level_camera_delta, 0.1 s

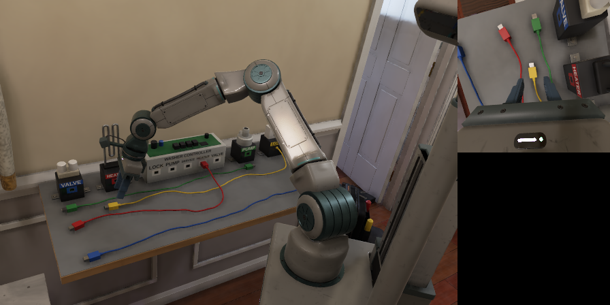R -255 715 954, -31 94 -12, -36 0 93, 41. Base. Camera 779, 5 50 86, 99 -10 0

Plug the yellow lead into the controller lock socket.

R498505498500491501500 B500500500
